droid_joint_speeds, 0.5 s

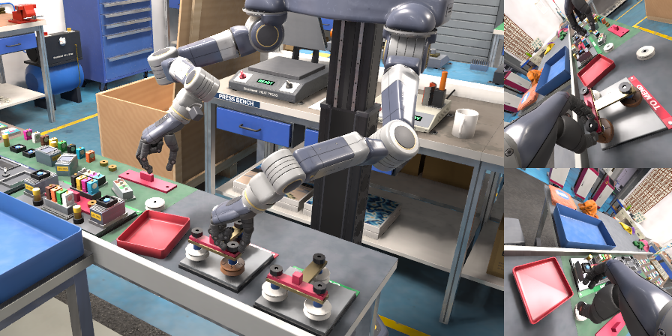R joints 48 70 -90 103 33 -98 94, 508 -251 165, 0 0 -100, 71 -70 0, 33, tips 15 23 124, 24 71 126, 6 70 125, -10 40 66, -21 39 59. L joints 12 63 -55 41 80 -73 -66, 612 48 102, -1 0 -100, -15 99 0, 22, tips 15 -27 124, 24 -63 126, 6 -63 126, -10 -40 66, -22 -39 60. Torso joints 647. Base. Camera 1419 594 746, -77 -48 -43, -54 84 3

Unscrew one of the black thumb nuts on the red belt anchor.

[0.00, 0.00, 0.00, 0.00, 0.00, 0.00, 0.00, 0.66, 0.000, 0.000, 0.000, 0.000, 0.000, 0.000, 0.000, 0.000, 0.000, 0.000, 0.000, 0.000, 0.000, 0.000, 0.000, 0.01, -0.01, 0.00, 0.03, -0.02, 0.01, 0.04, 0.97, 0.006, -0.063, -0.023, -0.003, 0.026, -0.010, 0.000, 0.022, -0.013, 0.000, 0.000, -0.008, 0.002, -0.001, -0.008, 0.000, 0.000, 0.000, 0.000]
